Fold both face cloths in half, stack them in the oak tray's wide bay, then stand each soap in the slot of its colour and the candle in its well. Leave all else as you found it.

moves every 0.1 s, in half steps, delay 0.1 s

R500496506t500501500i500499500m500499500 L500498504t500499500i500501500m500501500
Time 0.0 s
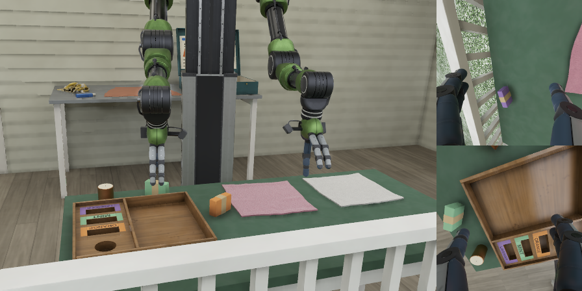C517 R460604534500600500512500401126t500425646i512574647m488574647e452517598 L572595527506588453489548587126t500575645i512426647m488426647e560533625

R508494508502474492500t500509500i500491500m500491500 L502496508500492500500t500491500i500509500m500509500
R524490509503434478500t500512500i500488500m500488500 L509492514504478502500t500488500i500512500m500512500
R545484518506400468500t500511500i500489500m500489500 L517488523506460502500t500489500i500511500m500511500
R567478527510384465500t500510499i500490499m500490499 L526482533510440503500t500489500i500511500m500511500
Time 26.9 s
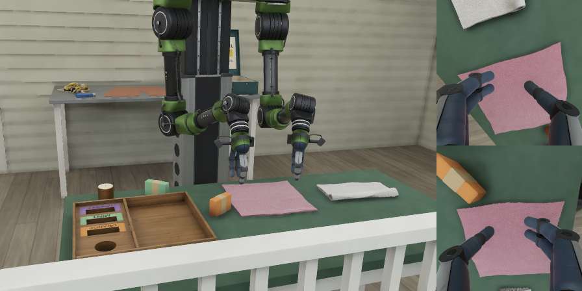C517 R522621575500600500476500597048t500467646i512532647m488532647e460594650 L573621587500600500482500402047t500533646i512468647m488468647e560593685

R492556508 L496556506
R493566510 L494566508500502500500
R492564508 L494562506
R494552506 L496552506
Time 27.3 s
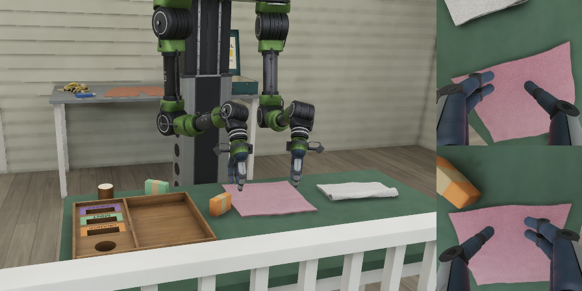C517 R521629576500600500477500597048t500467646i512532647m488532647e458594653 L572629588500600500482500402047t500533646i512468647m488468647e559593688

R498538504 L498540502
R498532502 L500532502
L500520502
R498510502
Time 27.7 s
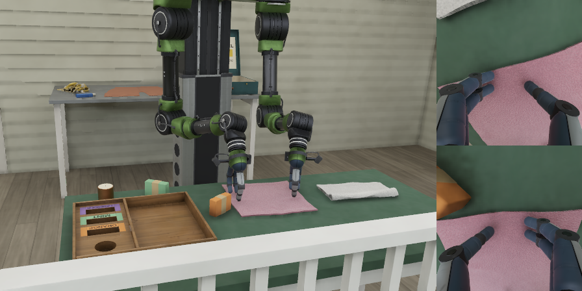C517 R520637576500600500476500597048t500467646i512532647m488532647e456594654 L572637588500600500481500402047t500533646i512468647m488468647e559593690

hold
hold
Lm500499500
Rt500504500i500496500m500496500 Lt500496500i500504500m500504500
Rt500505500i500495500m500495500 Lt500495500i500505500m500505500
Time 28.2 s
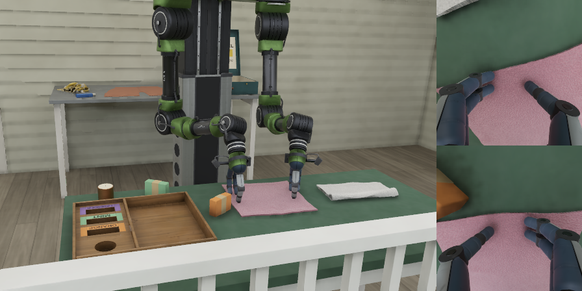C517 R520638576501600500477500597048t500467646i512532646m488532647e456594654 L572638588500600500481500402047t500533646i512469647m488469647e559593690

R500502500m500495500 L500502502
R500502500t500505500i500495500m500495500 Lt500495500i500505500m500505500
Rt500505500i500495500m500494500 Lt500495500i500505500m500505500
Rt500505500 Lt500495500i500505500m500505500
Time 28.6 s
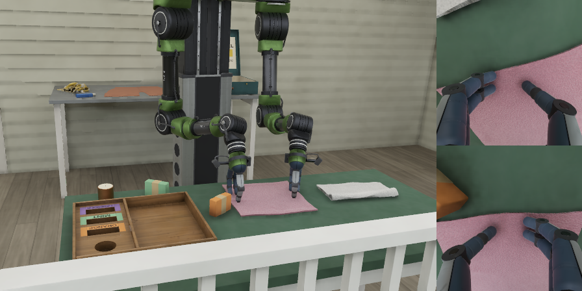C517 R520638576500600500477500597041t500471646i512530647m488529647e456594654 L572638589500600500481500402040t500528646i512471647m488471647e559593690

Rt500505500i500495500m500494500 Lt500495500i500506500m500506500
Rt500506500i500494500m500494500 Lt500495500i500506500
Rt500506500m500493500 Lt500494500i500506500m500506500
Rt500506499i500494499m500493499 Lt500494500i500507499m500507499
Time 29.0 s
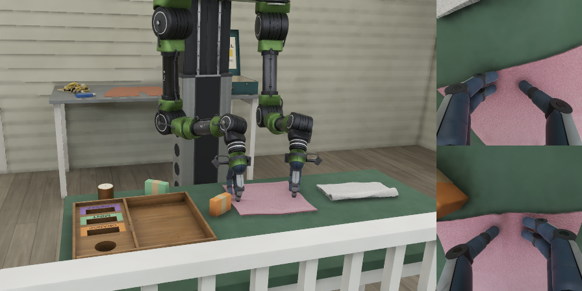C517 R520638577500600500476500597034t500476646i512529647m488526648e456594654 L572638589500600500481500402032t500523646i512475647m488473647e559593690

Rt500506500i500493500m500492499 Lt500494500i500507499m500503499
Rt500506500m500492499 Lt500494500i500507499
Rt500505500i500494500 Lt500494499i500506499m500502499
Rt500507499i500493499m500493499 Lt500494500i500505500
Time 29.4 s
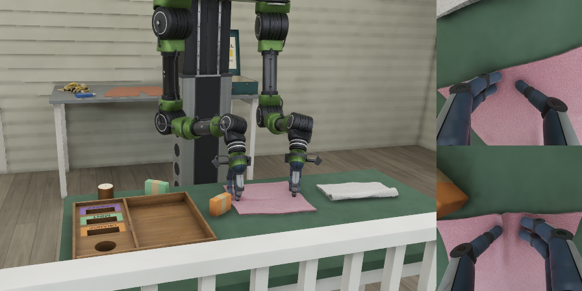C517 R520638576500600500476500597025t500481646i512526648m488521647e456594654 L572638589500600500481500402023t500517646i512481647m488473647e559593690

Rt500507499i500497499m500493499 Lt500494500i500505500m500501500
Rm500494500 Lt500494500i500505500
Rt500505500m500494500 Lt500493500i500506500
Rt500505500i500498499m500494500 Lt500493499i500506500
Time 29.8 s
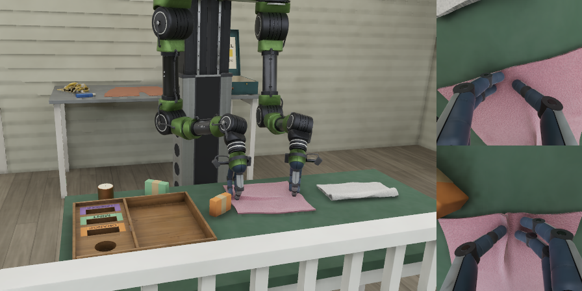C517 R520638576500600500477500597016t500488645i512526647m488515647e456594654 L572638588500600500481500402017t500512646i512484647m488472647e559593690

Rt500505500m500493499 Lt500493499i500507499
Rt500505500m500492499 Lt500492499i500508499
Rt500506500i500499500m500497499 Lt500493499i500508499
R498500500t500506499 L498500500t500494499i500507499
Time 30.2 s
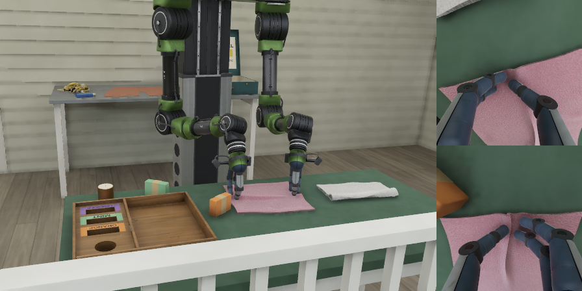C517 R520638576501600500476500597011t500491646i512525647m488514648e456594654 L572638588500600500481500402008t500506646i512488648m488472647e559593690

R498494500t500503499m500495498 L498494500i500508499
R498482500t500512494i500491498m500486495 L498482500t500494497i500507497m500505499
R498470502t500520488i500483495m500479491 L498468500t500485492i500514494m500514497
R500458502t500525484i500479493m500476489 L498456502t500477485i500519489m500521493
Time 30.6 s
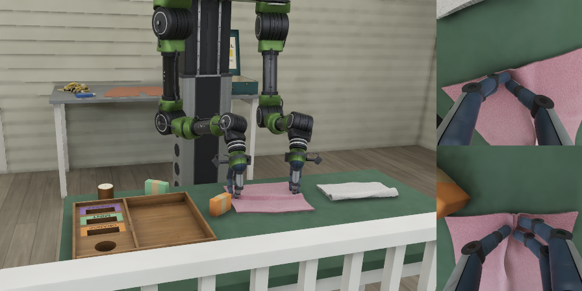C517 R520636576500600500477500597003t500496645i512521646m488512647e456594654 L572637588500600500481500402000t500501645i512493647m488475647e559593690

R500452504 L500452502t500477485i500520489m500519493
R500458502 L500458502i500521489
R498468502m500477489 L500468502t500488490i500520490m500509497
R498482500500502502500 L500482502
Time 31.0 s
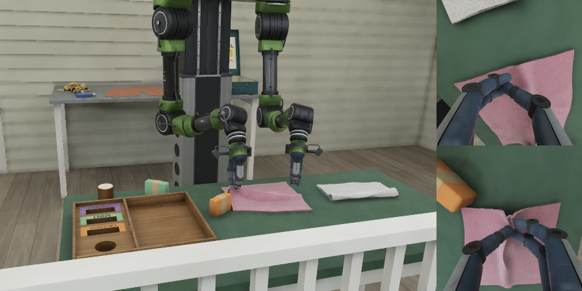C517 R520629576501600500477500597000t500498643i512515644m488511647e457594653 L572629588500600500481500402000t500493641i512495646m488487643e559593689

hold
Lt500490492i500517492m500506498
Lt500495496i500511495m500501500
L498498502t500501500i500506498m500496502
Lt500504501i500502499m500493502
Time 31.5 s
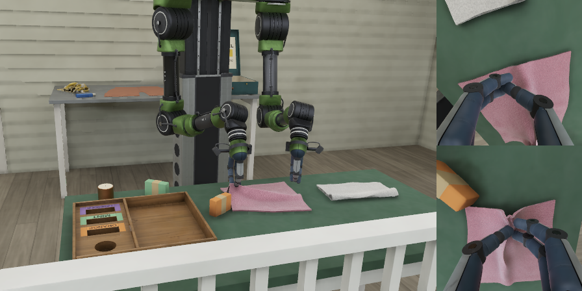C517 R520628576500600500477500597000t500498643i512515644m488510647e458594653 L572628588500600500481500402000t500496641i512497645m488488643e559593688

L496500500t500512503i500494501m500490502
R500498502 L494504500t500522503i500479502m500485502
L492508498t500532504i500472502m500483502
L490510501t500529502
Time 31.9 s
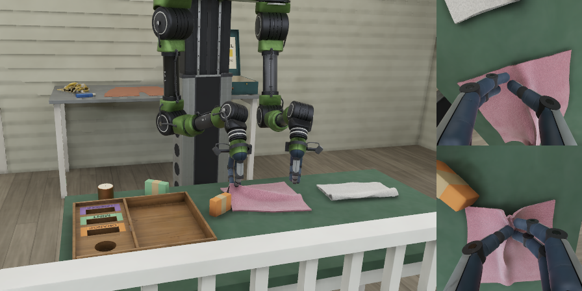C517 R520628576500600500477500597000t500498643i512515644m488510647e458594653 L571628588500600500481500402011t500511644i512487647m488477646e559593688

L490512501t500521501i500483500
L490512501t500510500
L490512501i500495499
L490512501
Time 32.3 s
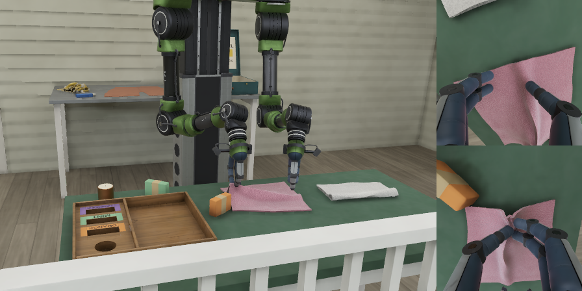C517 R520627576500600500477500597000t500498643i512515644m488510647e458594653 L570630588500600500481500402052t500535645i512466648m488467647e559593688

L490514501i500500499
L490516499t500499501
L490516499t500499500
L492516500
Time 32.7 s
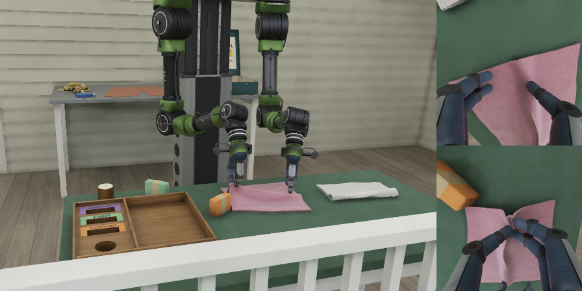C517 R520627576500600500477500597000t500498643i512515644m488510647e458594653 L568633588500600500481500402052t500536646i512466647m488466647e559593689

L494516502
L496516502
L498514502
L500514502
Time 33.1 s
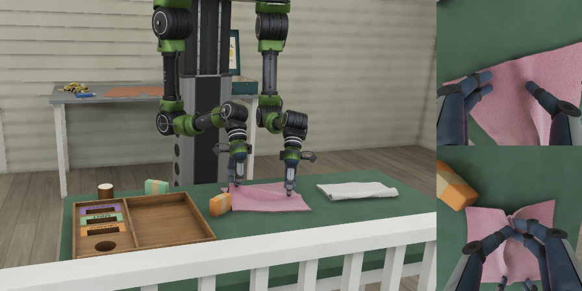C517 R520627576500600500477500597000t500498643i512515644m488510647e458594653 L567636588500600500481500402051t500535645i512466646m488466647e558593689

L500512502
L500510500
L498508502
L498506502
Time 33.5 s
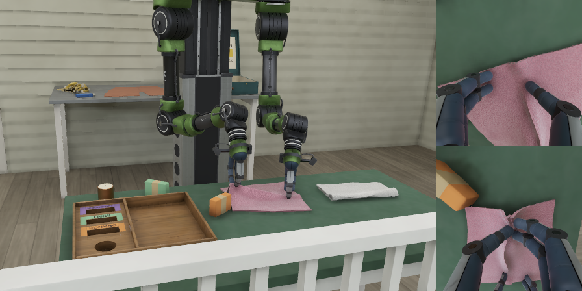C517 R520627576500600500477500597000t500498643i512515644m488510647e458594653 L567638587500600500481500402051t500535645i512466646m488466647e558593690

hold
Li500501500
Lt500501500
hold
hold
Lt500495500i500505500m500505500
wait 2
